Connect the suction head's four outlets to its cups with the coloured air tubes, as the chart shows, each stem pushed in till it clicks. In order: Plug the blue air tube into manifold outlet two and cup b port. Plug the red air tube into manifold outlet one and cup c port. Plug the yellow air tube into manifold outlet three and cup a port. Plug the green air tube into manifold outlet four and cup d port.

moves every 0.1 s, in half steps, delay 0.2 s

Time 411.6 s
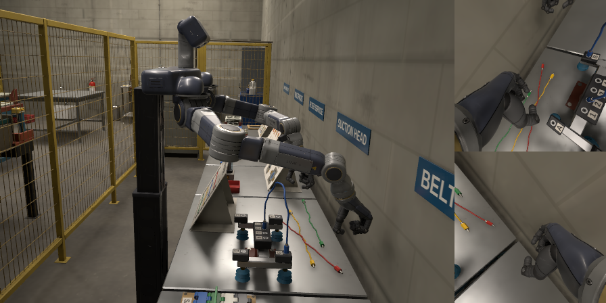C514 R594627514485599497595515529018t517524606i517570607m506544574r490540566l479539560e501557512 L571619601474597498419480555018t517476607i517430608m506456574r490459566l479461559e547563696

R509504536482512497500 L491540564524472489500
R514504547480514497500 L491552578530464489500
R516504555480516499500 L495560588532460489500e498502506
R518506563478516503500 L500566592532460491500e498506502
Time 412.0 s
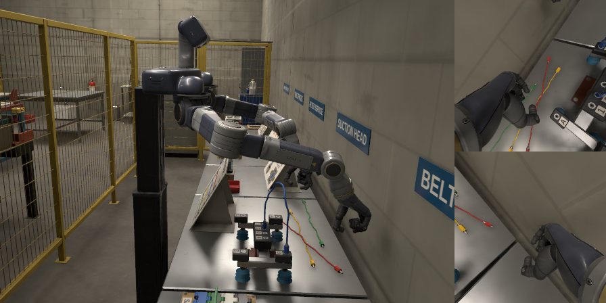C514 R595627519486599491596516523018t517524606i517570607m506544574r490540566l479539560e502554512 L571623610478597503413479544018t517476607i517430608m506456574r490459566l479461559e546563699

R519508569476512505500 L502566594532460495500e496516498
R519512571474506503500 L502566596534458497500e496520492
R517520567472502503500 L498566594534460497500e495524486
R513532566470496501500 L494568590536462499500e495528480
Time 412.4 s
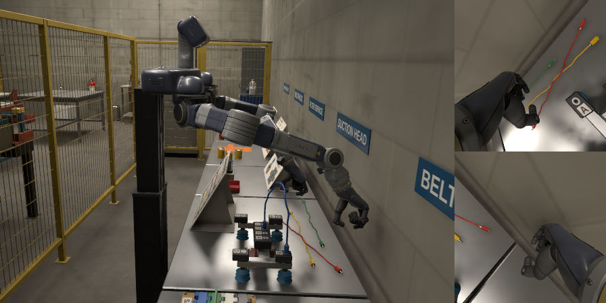C514 R600629531483596476597520510018t517524606i517570607m506544574r490540566l479539560e513546518 L571638630481596520403478511018t517476607i517430608m506456574r490459566l479461559e545565700

R510544564466488499500 L491568586538464501500e495530472
R506560558464480493500 L487566583538468503500
R502574550461472487500 L485564577538472505500
R495588538463468483500e518588539 L481558565536478505500
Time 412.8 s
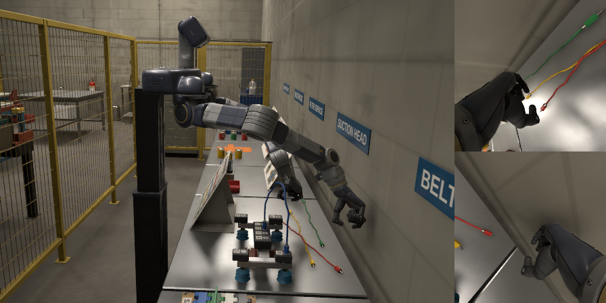C514 R603636544484587454597523509018t517524606i517570607m506544574r490540566l479539560e527546530 L570653651473588538405481476018t517476607i517430608m506456574r490459566l479461559e544571697

R493598526467468479500e491618522 L476552553532484505500
R491600514473472479500e477620521 L475546537526490505500
R490594508479476481500e469610523 L479538523520492505500
R492574502487484486500e475580523 L488528512512496502500
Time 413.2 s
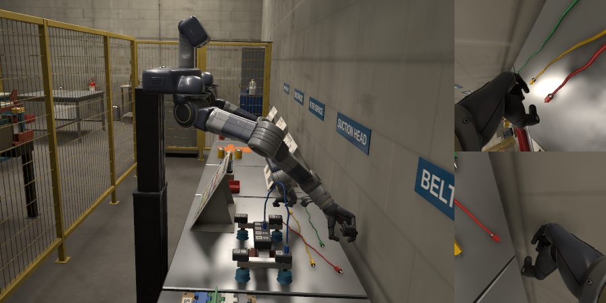C514 R604655552506572431596516525018t517524606i517570607m506544574r490540566l479539560e531563539 L566666667461574555412487455018t517476607i517430608m506456574r490459566l479461559e541580689

R494550500494492494500 L494518506506498500500
R496524498
R496506500500500498500 L498502502
R498500500 L498500502500500500500
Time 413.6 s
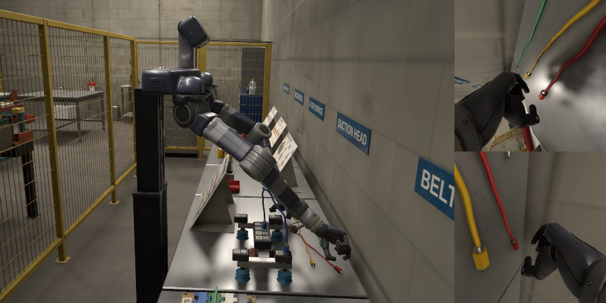C514 R604671553522563425593510535018t517524606i517570607m506544574r490540566l479539560e526581543 L563672670457567561414491450018t517476607i517430608m506456574r490459566l479461559e538585683

hold
hold
hold
hold
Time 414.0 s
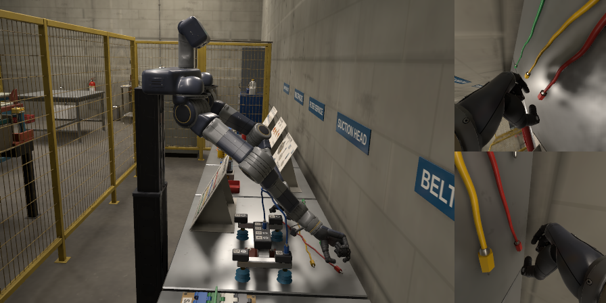C514 R604672553522563425593509535018t517524606i517570607m506544574r490540566l479539560e526582544 L563672670457567561414491450018t517476607i517430608m506456574r490459566l479461559e538586682

R498496498 L498498498
hold
hold
R496498500
L498500500
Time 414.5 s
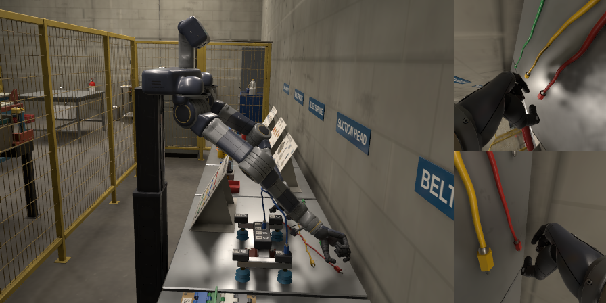C514 R604672553522563425593509535018t517524606i517570607m506544574r490540566l479539560e525582543 L563672670457567561414491450018t517476607i517430608m506456574r490459566l479461559e538586682

R498498500
R498500502 L498502500
R496508506500502500500 L498508500
R494514508 L500514500500502500500
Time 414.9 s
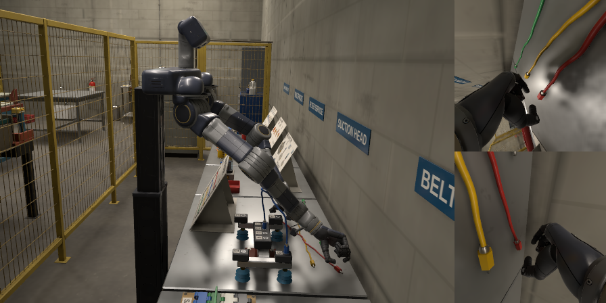C514 R604672552522563425593509535018t517524606i517570607m506544574r490540566l479539560e525582543 L563672670457567561414491450018t517476607i517430608m506456574r490459566l479461559e538586682

R494518508 L500518502
R494520508500502500500 L500520502
R496522506 L500522500
R498520504 L498522500
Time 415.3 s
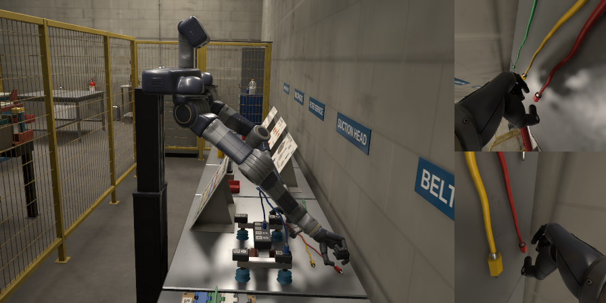C514 R603676554521563425593510534018t517524606i517570607m506544574r490540566l479539560e525584546 L563676670457567561414490450018t517476607i517430608m506456574r490459566l479461559e537587680

R496516502 L498518500
R498510500 L498510502
hold
hold
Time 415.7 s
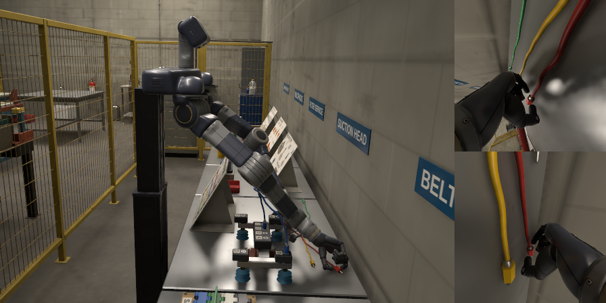C514 R603680554520563425594510534018t517524606i517570607m506544574r490540566l479539560e525587549 L564680670457566561414491450017t517476607i517431607m506456574r490459566l479461559e534590676

Ri500500501 Li500499501
L496504500
hold
R496506500 Li500498501
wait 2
Rt501505500i501496501 Lt500495500i500504501
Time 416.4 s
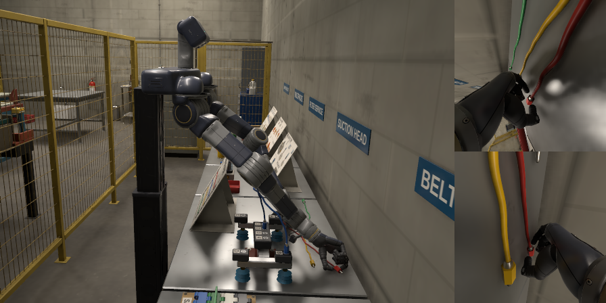C514 R603680554521563425594509534018t517524606i517569607m506544574r490540566l479539560e525588550 L563680670458567561414491450018t517476607i517431607m506456574r490459566l479461559e534590676

hold
R496506500i501496501 Li500504501
Rt500502500i500495500 Lt501498500i501505501
Ri501495500 Li501505500
Rt500502500 Lt500498500i500505500
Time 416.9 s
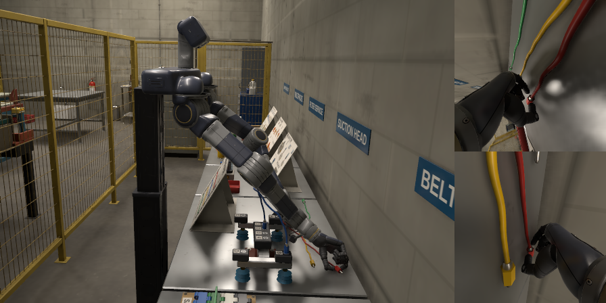C514 R603680554521563425594509534012t518528607i517567607m506544574r490540566l479539560e525588550 L564680670458567561414492450012t517472607i517433608m506456574r490459566l479461559e534590676

Rt500502500i500495501 Lt500497500i501505500
Rt500503500 Li501505500
Rt500503500i500495501 Lt500497499i500505500
Rt500503500i501495500 Lt500499498i500503499
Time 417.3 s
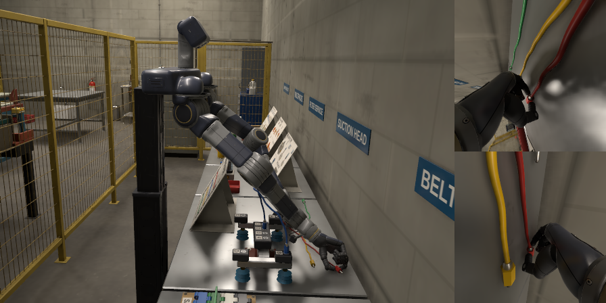C514 R603680554521563425594509534008t517530607i518564607m506544574r490540566l479539560e525588550 L564680670458567561414492450007t517469607i518438607m507456574r490459566l479461559e534590676

Rt500498500i500499500 Lt501490494i502510494m500500498r500500498l500499498
Rt501506496i502492496m500500499r500500499l500500499 Lt502482490i504517489m500500497r500500497l501500497
Rt502515491i503485491m500500497r500500497l500500497 Lt503479489i505520488m500500497l501500497
Rt503522487i505480487l501500497 Lt502479488i504521487m500500497r500500497l501499497
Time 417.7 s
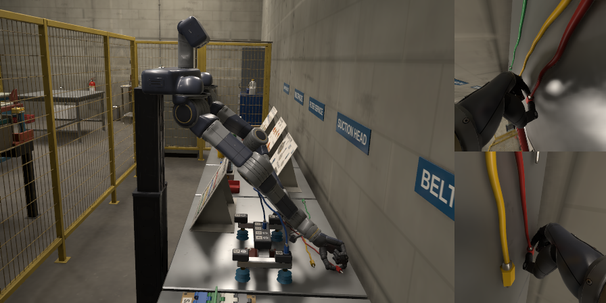C514 R603680554521563425594509534006t517532607i518561608m506544574r490540566l479539560e525588550 L564680670458567561414491450004t518467605i518440607m507456573r490459565l479461559e534590676

R494502502m500500497r500500497 L494500498t502478487m500500497r500500497l500500498
R494490502t502522487i504479488m500500497r500500497l501501497 L496490498i505521486m500500497l500500498
R494478502i505479487m500500497e506484490 L496476498m500500497r500500497l500500498
R496464502498500500500t501519488i504482489m500500497r500500497l500500498 L498464500t501479487i504520487m500500497l500499498
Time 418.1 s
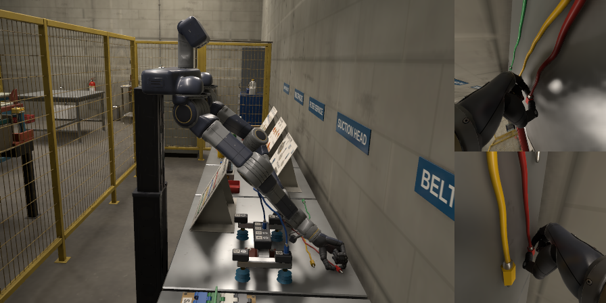C514 R603680554521563425594509533003t518534606i518560607m506544571r490540563l479539557e525588550 L564680670458567561414491450003t519466606i519440607m507456569r490459561l479460555e534590677

R496460504t500515491i503486492m500500497r500501497l500500498 L498462500t500483490i503516490m500500497r500499497l500499498
R496466504t500510494i502490495m500500497l500500498 L498468500t500488493i503513493m500500497l500499498e514480509
R498476502m500500497r500501497l500501498 L500476500t499490494i501510494m500500497r499499498l500499498
R498488500m500500497l500501498 Li499510494m500499498
